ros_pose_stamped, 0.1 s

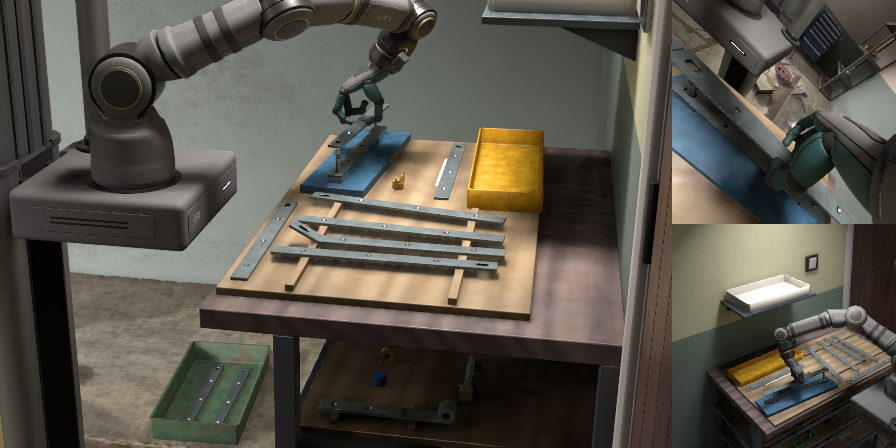R 368 309 85, 9 -5 -99, -99 7 -9, 8, tips 15 22 91, 15 54 91, 4 30 60. Base. Camera 714 -1591 622, -19 92 -35, 98 20 0
pose: {position: {x: 0.3676, y: 0.3091, z: 0.0846}, orientation: {x: -0.679, y: 0.732, z: -0.047, w: 0.017}}
gripper: {position: 0.0077}
thumb: {thumb_x: 0.0147, thumb_y: 0.0220, thumb_z: 0.0913}
index: {index_x: 0.0151, index_y: 0.0543, index_z: 0.0913}
middle: {middle_x: 0.0044, middle_y: 0.0303, middle_z: 0.0600}
base: {forward: 0.0000, left: 0.0000, turn_left: 0.000}

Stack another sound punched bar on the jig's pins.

pose: {position: {x: 0.3672, y: 0.3081, z: 0.0818}, orientation: {x: -0.680, y: 0.731, z: -0.054, w: 0.020}}
gripper: {position: 0.0000}
thumb: {thumb_x: 0.0150, thumb_y: 0.0334, thumb_z: 0.0861}
index: {index_x: 0.0169, index_y: 0.0434, index_z: 0.0858}
middle: {middle_x: 0.0045, middle_y: 0.0307, middle_z: 0.0593}
base: {forward: -0.0001, left: -0.0001, turn_left: 0.000}
